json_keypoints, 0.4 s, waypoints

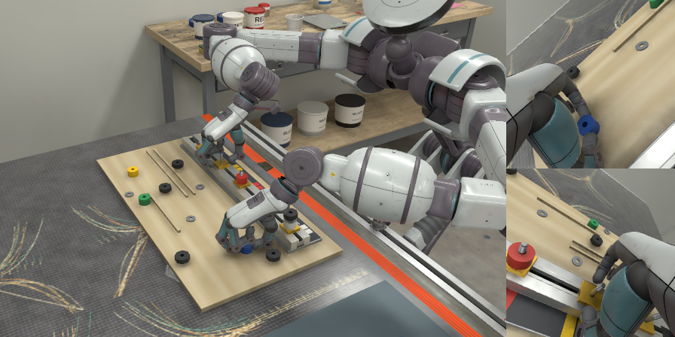R 692 -102 41, 5 -1 -100, 99 -9 5, 24, tips 25 27 133, 25 89 136, 9 54 83. L 803 220 12, 3 -1 -100, -96 27 -3, 11, tips 24 -35 133, 26 -78 135, 9 -55 79. Base. Camera 1296 1041 806, -45 -73 -52, -85 52 1
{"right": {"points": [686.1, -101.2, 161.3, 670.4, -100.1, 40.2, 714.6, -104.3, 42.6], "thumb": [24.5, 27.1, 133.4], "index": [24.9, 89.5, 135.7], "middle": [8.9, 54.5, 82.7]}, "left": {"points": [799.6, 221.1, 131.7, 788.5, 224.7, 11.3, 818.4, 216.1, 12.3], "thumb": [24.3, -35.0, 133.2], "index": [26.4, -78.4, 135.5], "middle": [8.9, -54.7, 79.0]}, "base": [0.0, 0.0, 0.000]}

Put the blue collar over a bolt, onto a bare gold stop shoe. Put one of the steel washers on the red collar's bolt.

{"right": {"points": [686.0, -101.1, 193.5, 669.7, -100.1, 72.4, 715.2, -104.4, 74.9], "thumb": [24.1, 25.9, 133.5], "index": [24.4, 89.4, 134.6], "middle": [8.9, 54.1, 92.1]}, "left": {"points": [795.6, 203.9, 162.5, 789.8, 206.0, 42.2, 809.0, 200.5, 42.9], "thumb": [24.5, -37.9, 131.9], "index": [27.2, -73.4, 133.7], "middle": [8.9, -54.7, 78.9]}}
